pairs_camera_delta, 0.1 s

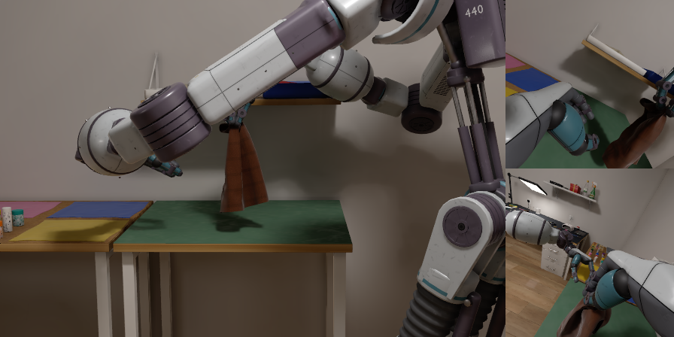R -48 -130 1902, -15 98 -9, -99 -15 3, 0, tips 21 49 154, 30 61 154, 6 66 155. L -206 1 1897, 84 41 35, 31 17 -94, 34, tips 21 -31 153, 30 -85 155, 6 -85 154. Base. Camera 1202, -1 -99 -14

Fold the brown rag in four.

R: position x=-2 y=-3 z=-4 rotation rx=+0.6 ry=-5.0 rz=-0.5 thumb thumb_x=+2 thumb_y=+12 thumb_z=-3 index index_x=-1 index_y=-7 index_z=-3 middle middle_x=+0 middle_y=-5 middle_z=-2 | L: position x=+0 y=+0 z=+0 grip=-1 thumb thumb_x=+0 thumb_y=+0 thumb_z=+0 index index_x=+0 index_y=+0 index_z=+0 middle middle_x=+0 middle_y=+0 middle_z=+0 | base forward=+0 left=+0 turn_left=+0.0
